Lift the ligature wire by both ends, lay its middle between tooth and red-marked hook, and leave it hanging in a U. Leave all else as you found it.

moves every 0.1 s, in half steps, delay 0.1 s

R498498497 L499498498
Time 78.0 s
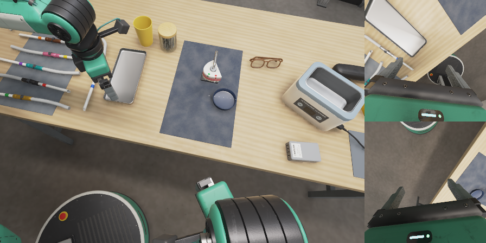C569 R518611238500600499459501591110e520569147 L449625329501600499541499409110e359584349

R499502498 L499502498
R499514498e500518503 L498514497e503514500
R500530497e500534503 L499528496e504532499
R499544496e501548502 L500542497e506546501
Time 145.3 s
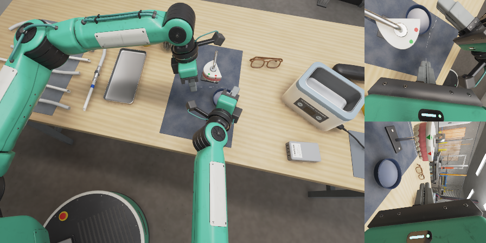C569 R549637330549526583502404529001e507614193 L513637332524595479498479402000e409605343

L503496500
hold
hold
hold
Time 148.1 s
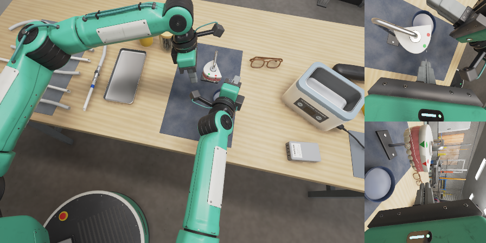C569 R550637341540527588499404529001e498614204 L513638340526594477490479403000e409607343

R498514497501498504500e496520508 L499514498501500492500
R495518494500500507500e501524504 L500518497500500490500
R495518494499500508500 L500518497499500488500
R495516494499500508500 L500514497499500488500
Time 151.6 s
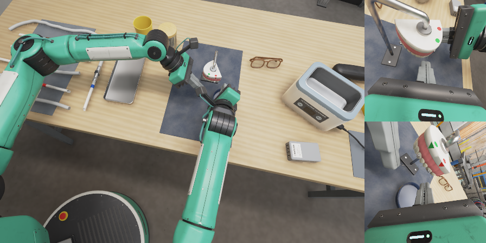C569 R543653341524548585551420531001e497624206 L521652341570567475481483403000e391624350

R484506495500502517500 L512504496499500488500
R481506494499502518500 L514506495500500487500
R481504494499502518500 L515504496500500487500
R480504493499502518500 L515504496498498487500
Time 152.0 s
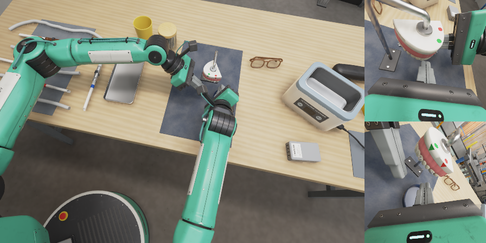C569 R539655340519551584561427531001e497625206 L524654341575561475480484403000e390627350

R481504492500500517500 L515502496498498487500
R485502494501500514500 L512500496500500490500e504504499
R489500496500500510500 L508498497501500494500e509504498
L503496498500500497500e504502499
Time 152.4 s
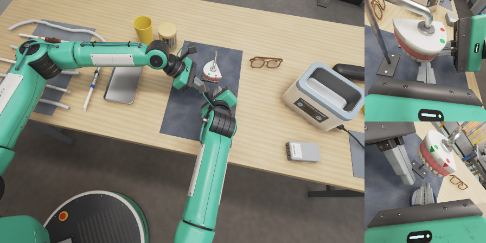C569 R537656340513552584569434530001e497625206 L527654341580555475479485403000e391628350

L500500497
hold
hold
hold
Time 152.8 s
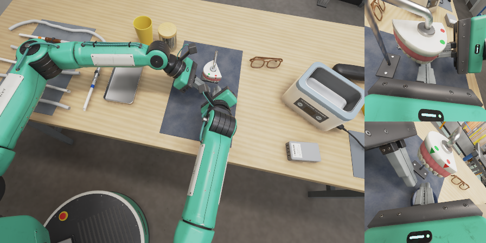C569 R536656340513553584569434531001e497626206 L527655340580555475479485403000e391628350

L499498498502500499538
hold
L498496497500500500500
hold
hold
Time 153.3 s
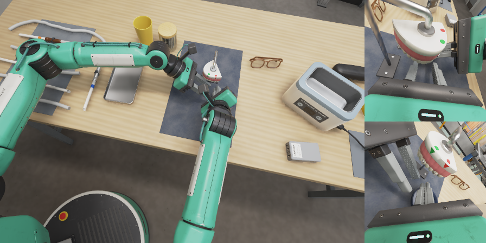C569 R536656340513553584569434531001e497626206 L527655340580555475479485403038e390628350

L500498497
hold
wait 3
L490492500
L481486502500500500504
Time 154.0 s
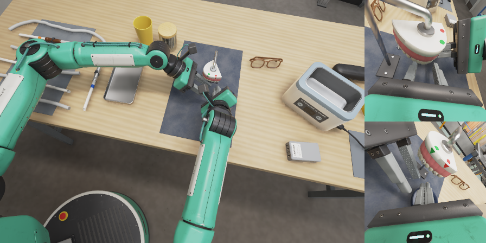C569 R536656340513553584569434531001e497626206 L527655340580555475479485403038e390628350

R496496495500502500500 L471476505
L462470506500500500508
L452464506
R499498496500500500539 L447462500500500500510
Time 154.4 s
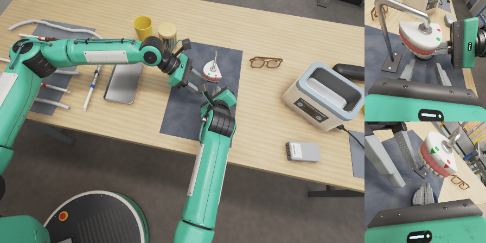C569 R536656340514553584569434530001e497625206 L520650342580555475479485403050e382627351

L448464494
L454470489
L466476488
L479482489
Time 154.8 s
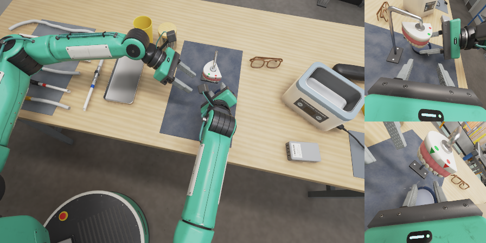C569 R536656340514553584569434530040e497626206 L510643341580554475480485403060e374625351

L490488493
L495494496
hold
hold
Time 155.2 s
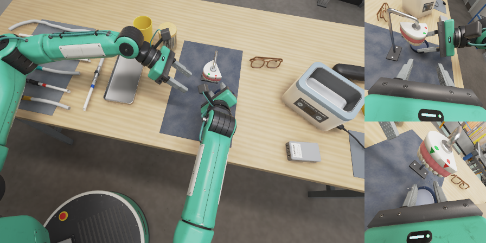C569 R536656340514553584569434530040e497626206 L508642341580554475480485403060e372625351

hold
hold
R499494488
R498490481
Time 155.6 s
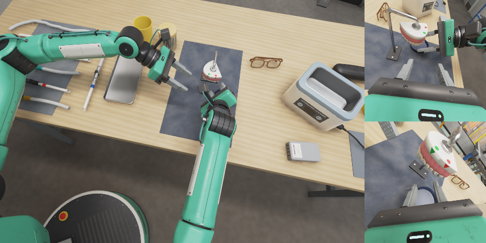C569 R536656340514553584569434530040e498625205 L508642341580555475480485403060e372625351

R499486473
R497482467
R496476458
R494472452500498500510
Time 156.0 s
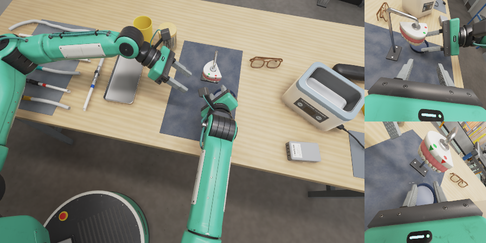C569 R536653335514553584569434530040e505621197 L508642341580555475479485403060e372625351

R493468448
R492468446501500502516
R493470450
R494476462
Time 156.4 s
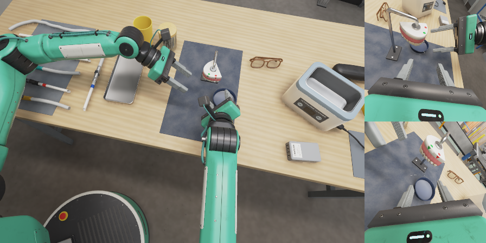C569 R535647324514552584569434530059e512614185 L508642341580554475479485403060e372625351

R494486479
R497496492
hold
hold
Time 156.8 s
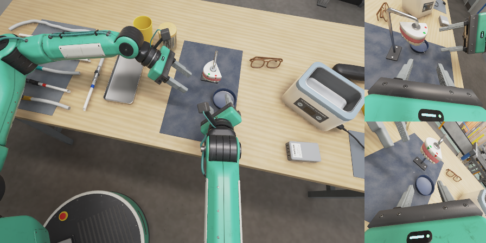C569 R535645321514553584569434530059e513612182 L508642341580555475479485403060e372625351

hold
hold
hold
R499498498
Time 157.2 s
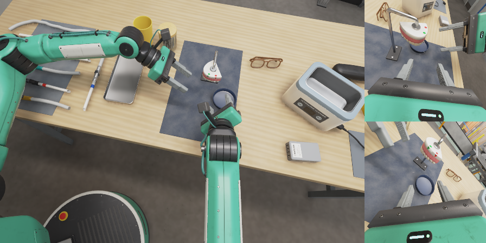C569 R535645321514553584569434530059e513612182 L508642341580555475479485403060e372625351

hold
hold
hold
hold
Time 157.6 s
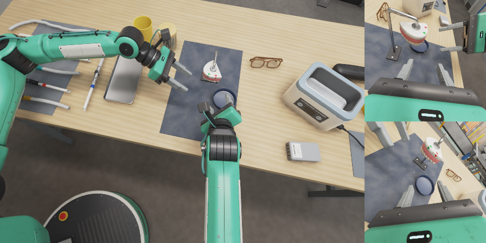C569 R535645321513553584569434530059e513612183 L508642341580555475479485403060e372625351

done
